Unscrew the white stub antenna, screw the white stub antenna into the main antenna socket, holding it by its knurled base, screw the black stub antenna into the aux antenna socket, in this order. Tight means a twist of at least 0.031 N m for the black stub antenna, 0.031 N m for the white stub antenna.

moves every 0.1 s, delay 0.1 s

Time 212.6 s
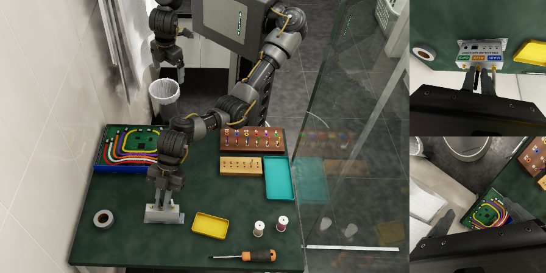C550 R467711498500600500575500434110e453612557 L466747384487585450597500476015e521720464

L502498500500465500500
L501499501500468499500
L499501502500474499500e473447509
L499501502500485500500
L500501501500494500500
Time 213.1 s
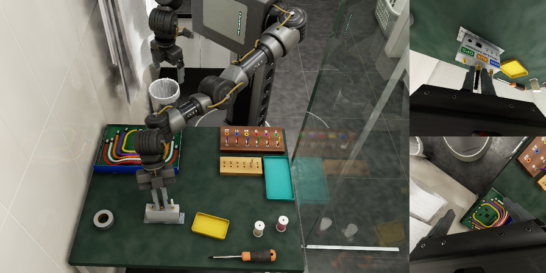C550 R467711498500600500575500434110e453612557 L466747384516585450595500530015e508698467

hold
hold
hold
L500499501500501501485
L500499500500504501500
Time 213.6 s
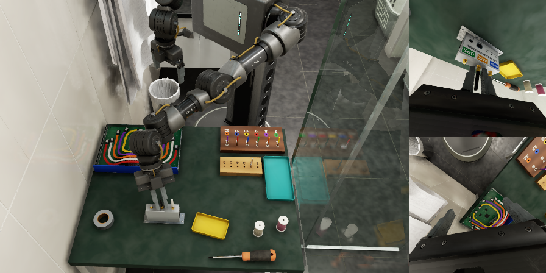C550 R467711498500600500575500434110e453612557 L466747384517585450595500532015e508698467

L500500500500512500500
L501500500500522500500
L501500500500530500500
L500500499500534500500
L499501499500536500500
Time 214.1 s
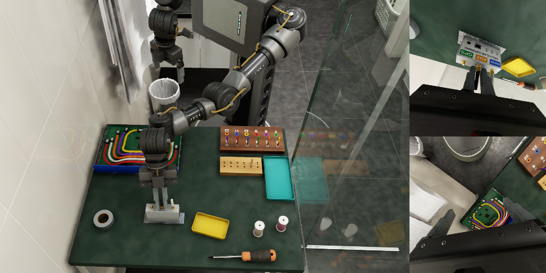C550 R467711498500600500575500434110e453612557 L466747384499586448600501499008e518717465

L499501499499536499500
L499501499499532499500
L499501500499526499500
L499501500499516499500
hold
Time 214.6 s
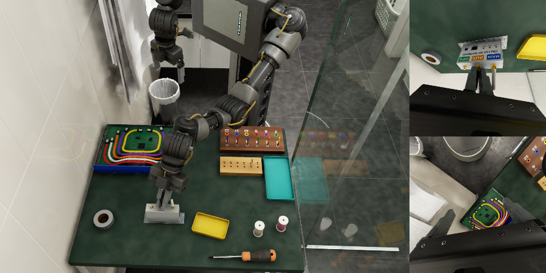C550 R467711498500600500575500434110e453612557 L466747384471585456584501446008e523727466

hold
hold
L499501500500498500510
L499501500500495500507
L500501499500488500500
